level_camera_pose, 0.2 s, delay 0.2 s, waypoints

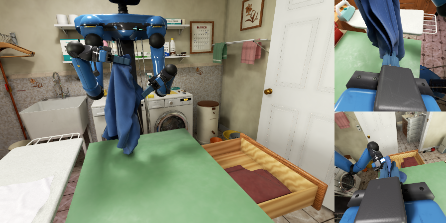R -196 26 851, 93 28 25, 26 0 -97, 9. L -139 208 916, -71 52 -48, -41 25 88, 4. Base. Camera 697, -1 32 95, 100 4 0
R451507463593528525526500403009 L465552479429552452459525588004 B500500500

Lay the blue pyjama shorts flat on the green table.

R450507461594527520521500402005 L472546478444559441456539581006
